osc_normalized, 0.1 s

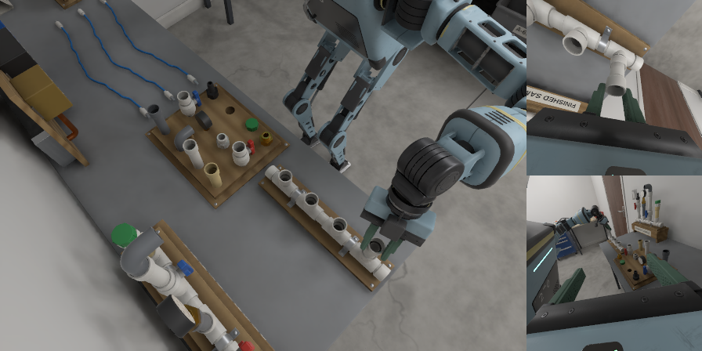R 393 -230 1148, 20 96 -18, 98 -21 -1, 110. L 505 578 986, 40 16 -90, -36 93 0, 31. Base. Camera 754 592 1637, -24 -38 -89, -79 61 -5

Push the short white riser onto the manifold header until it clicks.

[0.000, 0.000, 0.000, 0.000, 0.000, 0.000, -1.00, 0.000, 0.000, -0.006, 0.000, 0.000, 0.000, 1.00, 0.000, 0.000, 0.000]
